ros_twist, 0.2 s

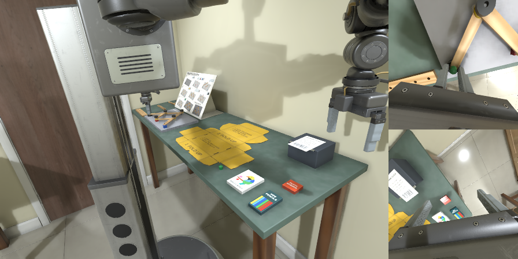R 552 -211 1000, 0 0 -100, 0 -100 0, 110. L -67 800 845, 0 0 -100, -14 -99 0, 23. Base. Camera 112 -646 1261, 8 92 -38, 99 -13 -10

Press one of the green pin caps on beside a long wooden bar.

right_twist: {linear: {x: 0.000, y: 0.000, z: 0.000}, angular: {x: 0.00, y: 0.00, z: 0.00}}
right_gripper: {position: 0.110}
left_twist: {linear: {x: 0.001, y: 0.000, z: 0.006}, angular: {x: 0.00, y: 0.00, z: 0.00}}
left_gripper: {position: 0.029}
cmd_vel: {linear: {x: 0.000, y: 0.000}, angular: {z: 0.00}}
